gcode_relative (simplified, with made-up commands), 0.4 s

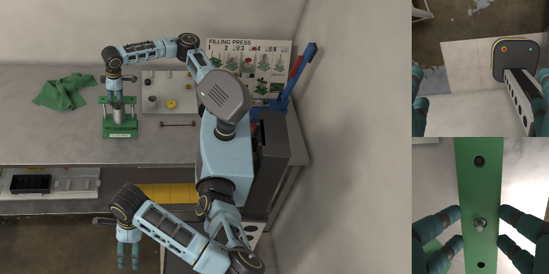R 465 -372 204, 0 0 -100, -9 100 0, 34, tips 19 -25 130, 19 25 131, -19 25 131, -19 -25 131. L 303 341 391, 0 0 -100, -1 -100 0, 112, tips 19 66 131, 19 -66 131, -19 -66 131, -19 66 131. Base. Camera 203 808 1450, -7 -63 -78, -99 -1 10

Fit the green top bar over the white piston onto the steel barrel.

T1 G91 G1 X0.4 Y-0.1 Z-4.6 A0.0 B0.0 C0.0 S19.4
